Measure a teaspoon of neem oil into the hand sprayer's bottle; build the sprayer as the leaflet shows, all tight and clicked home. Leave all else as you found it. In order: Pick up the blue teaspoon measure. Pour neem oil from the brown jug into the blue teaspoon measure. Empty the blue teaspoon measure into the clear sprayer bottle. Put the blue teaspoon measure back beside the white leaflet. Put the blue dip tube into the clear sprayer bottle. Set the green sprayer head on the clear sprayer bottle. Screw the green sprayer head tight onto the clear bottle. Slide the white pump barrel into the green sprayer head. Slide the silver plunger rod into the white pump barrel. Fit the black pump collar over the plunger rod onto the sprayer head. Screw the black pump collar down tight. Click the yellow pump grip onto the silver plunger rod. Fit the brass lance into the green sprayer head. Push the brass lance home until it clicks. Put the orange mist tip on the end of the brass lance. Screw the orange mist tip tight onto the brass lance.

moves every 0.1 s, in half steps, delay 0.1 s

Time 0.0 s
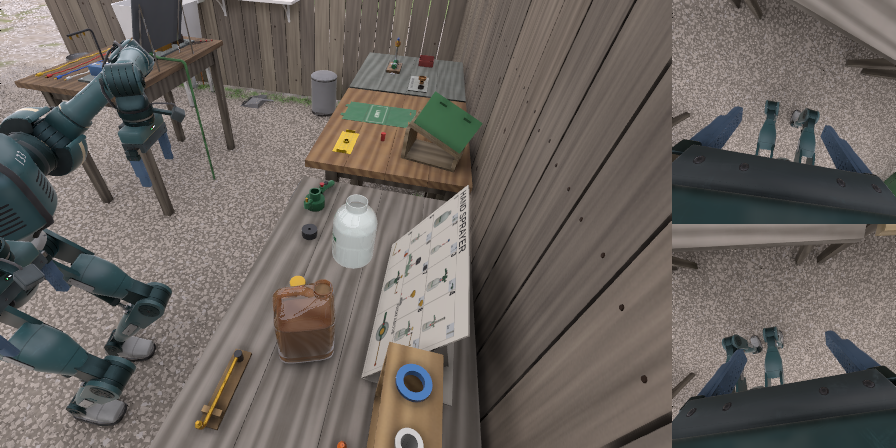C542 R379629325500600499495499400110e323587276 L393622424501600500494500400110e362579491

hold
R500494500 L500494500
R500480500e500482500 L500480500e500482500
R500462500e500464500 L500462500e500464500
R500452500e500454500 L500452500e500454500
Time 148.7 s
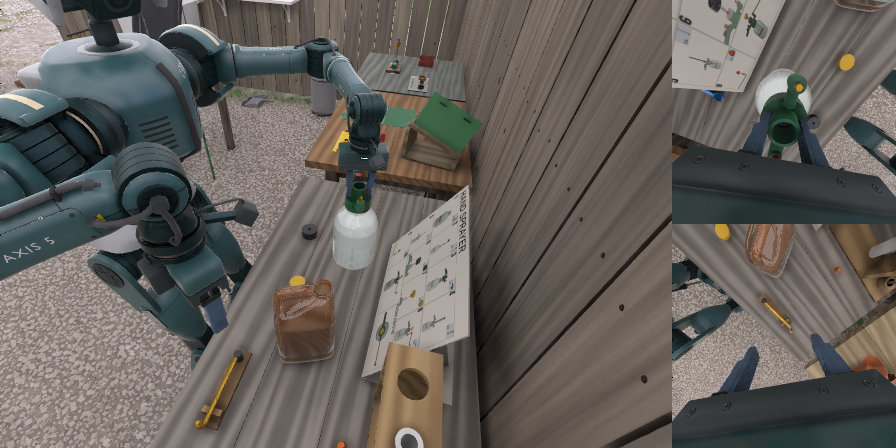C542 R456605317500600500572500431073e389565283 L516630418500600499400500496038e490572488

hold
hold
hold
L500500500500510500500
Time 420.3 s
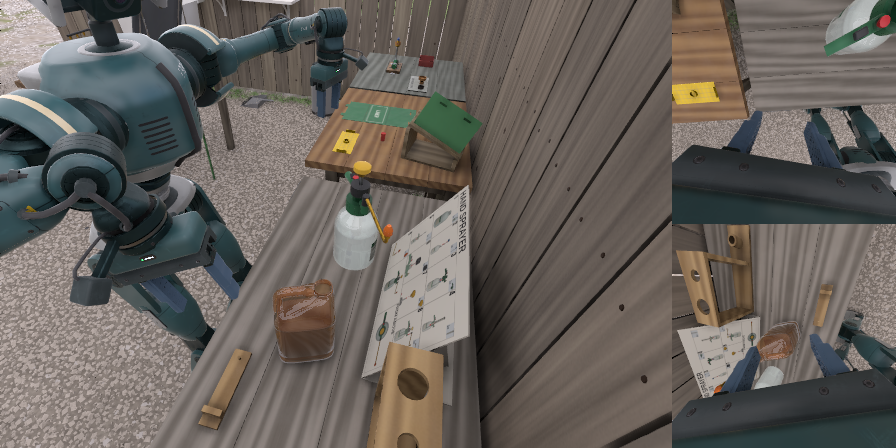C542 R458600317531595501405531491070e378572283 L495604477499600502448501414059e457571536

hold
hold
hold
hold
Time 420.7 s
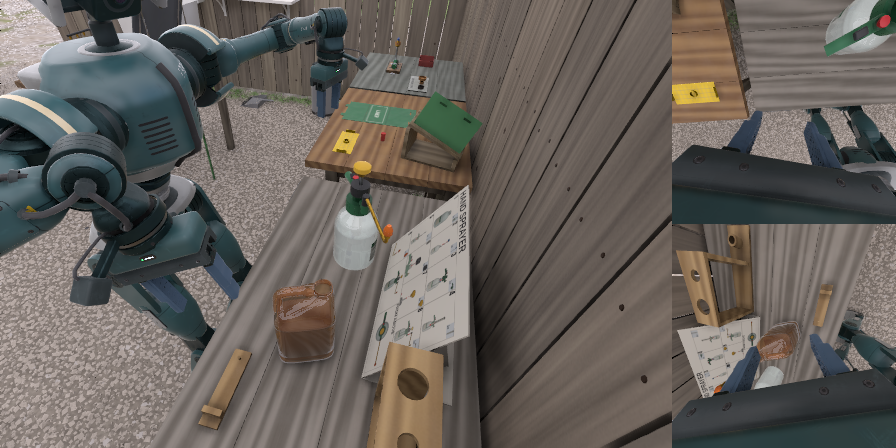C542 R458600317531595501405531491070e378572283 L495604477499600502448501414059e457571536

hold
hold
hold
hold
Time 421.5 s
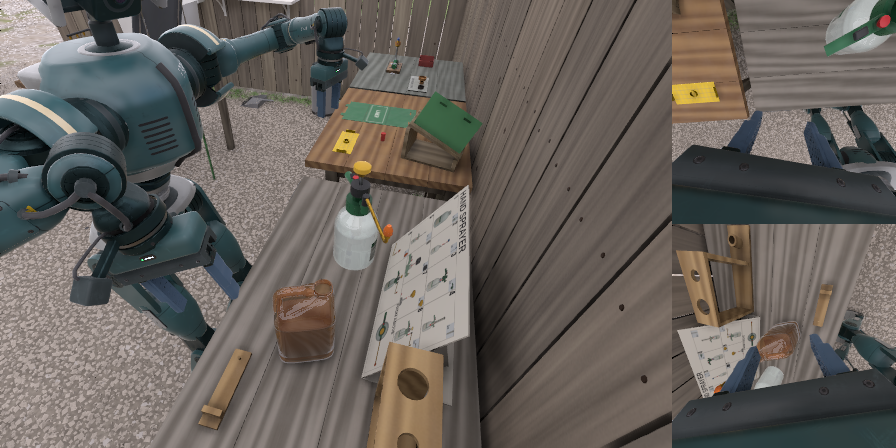C542 R458600317531595501405531491070e378572283 L495604477499600502448501414059e457571536

hold
hold
hold
hold
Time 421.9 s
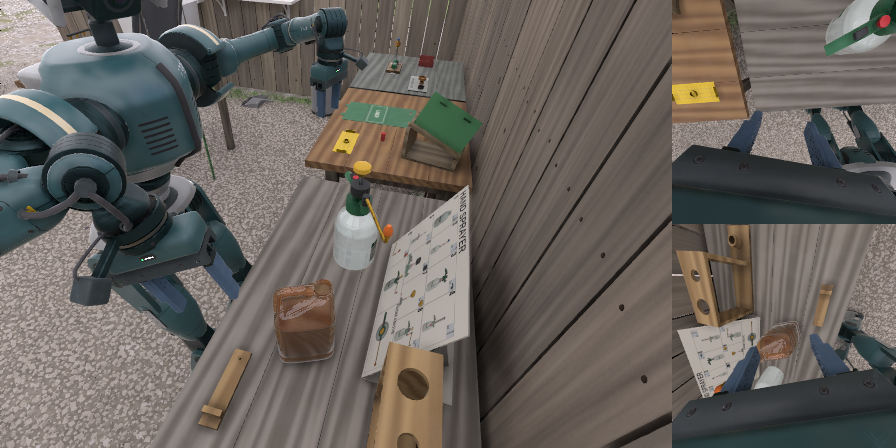C542 R458600317531595501405531491070e378572283 L495604477499600502448501414059e457571536

hold
hold
hold
hold
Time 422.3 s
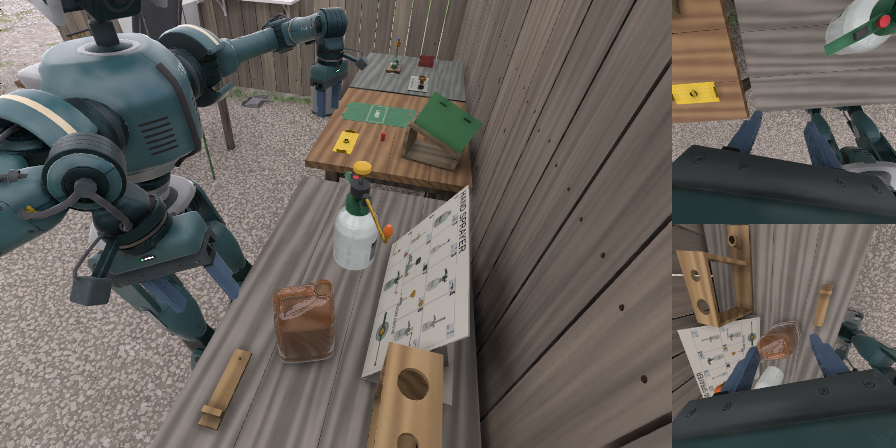C542 R458600317531595501405531491070e378572283 L495604477499600502448501414059e457571536

hold
hold
hold
hold
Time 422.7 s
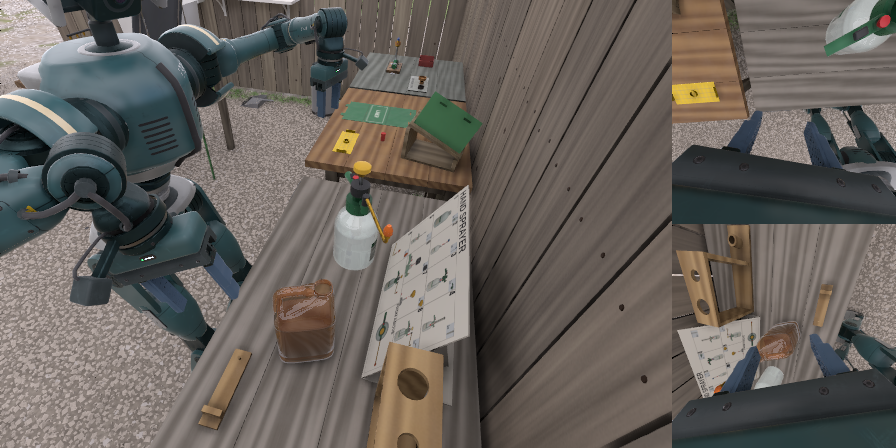C542 R458600317531595501405531491070e378572283 L495604477499600502448501414059e457571536

hold
hold
hold
hold
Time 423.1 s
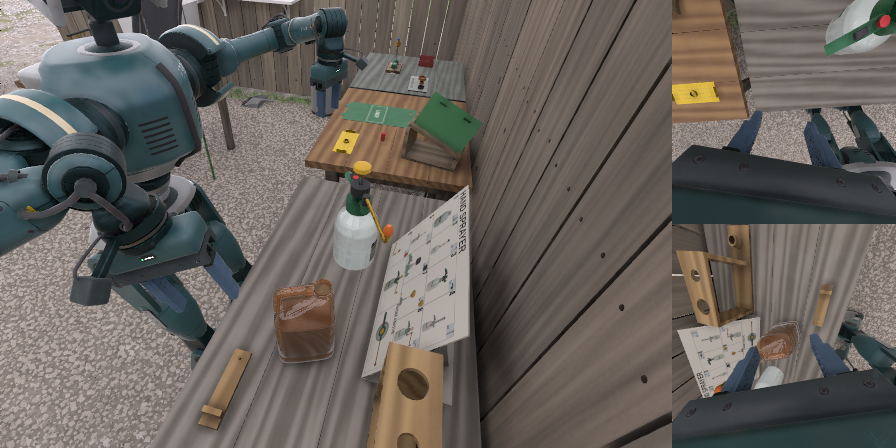C542 R458600317531595501405531491070e378572283 L495604477499600502448501414059e457571536

done
